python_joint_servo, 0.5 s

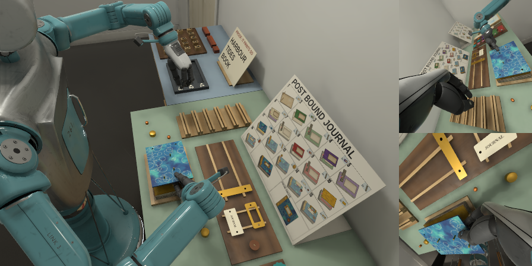R joints 48 55 -45 102 103 -84 108, 419 -174 84, -28 94 -20, 1 -21 -98, 0, tips 15 43 123, 21 55 126, 4 56 124. L joints 87 45 -65 112 82 -72 9, 493 111 208, 0 0 -100, -56 83 0, 5, tips 15 -37 124, 21 -57 126, 4 -57 125. Torso joints 258. Base. Camera 368 -622 781, 17 65 -74, 97 -25 1
right.servo_j([0.830, 0.955, -0.777, 1.773, 1.804, -1.458, 1.893])
right.gripper.move(0.000)
right.move_thumb(0.015, 0.043, 0.123)
right.move_index(0.021, 0.055, 0.126)
right.move_middle(0.004, 0.056, 0.124)
left.servo_j([1.521, 0.782, -1.133, 1.959, 1.429, -1.251, 0.166])
left.gripper.move(0.005)
left.move_thumb(0.015, -0.037, 0.124)
left.move_index(0.021, -0.057, 0.126)
left.move_middle(0.004, -0.057, 0.125)
torso.move(0.258)
base.move(0.000, 0.000, 0.000)

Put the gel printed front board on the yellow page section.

right.servo_j([0.825, 0.953, -0.780, 1.763, 1.800, -1.455, 1.893])
right.move_thumb(0.020, 0.076, 0.103)
right.move_index(0.019, 0.029, 0.112)
right.move_middle(0.005, 0.045, 0.119)
left.gripper.move(0.004)
left.move_index(0.021, -0.057, 0.125)
